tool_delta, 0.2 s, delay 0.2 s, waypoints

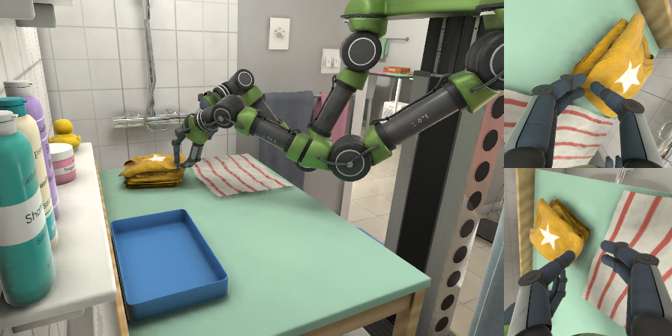R -176 306 1155, -45 88 -14, 59 41 69, 37, tips 0 -28 145, 12 27 147, -12 27 147. L -208 354 1014, -44 89 11, -72 -42 55, 6, tips 0 12 146, 12 -11 146, -12 -11 146. Base. Camera 1238, 1 34 94, 100 -3 0

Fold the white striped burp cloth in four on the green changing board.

R500500500500500500501t500500500i500501500m500501500 L497486459499500499501t500500500i500499500m500500500 B499501500
